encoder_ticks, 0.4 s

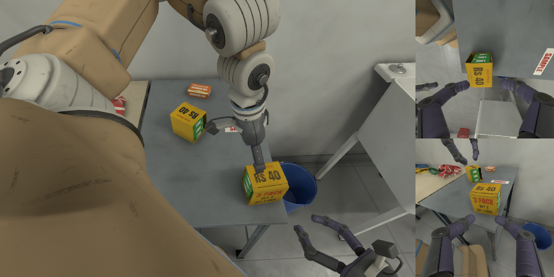R joints 26 26 -44 109 -52 -11 140, 319 32 909, 10 91 -41, 97 -18 -15, 37, tips 0 -26 146, 0 27 147. L joints 111 42 -104 139 -72 0 68, 313 217 970, 16 -14 -98, 47 88 -5, 52, tips 0 35 132, 0 -34 133. Torso joints 514. Base. Head 53 51. Camera 65 61 1377, 37 50 -78, 80 -60 0
2341,2343,1546,3292,1458,1923,3636,37,0,-26,146,0,27,147,3316,2531,869,3625,1232,2049,2820,52,0,35,132,0,-34,133,514,0,0,2048,2654,2632

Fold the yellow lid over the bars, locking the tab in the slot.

done
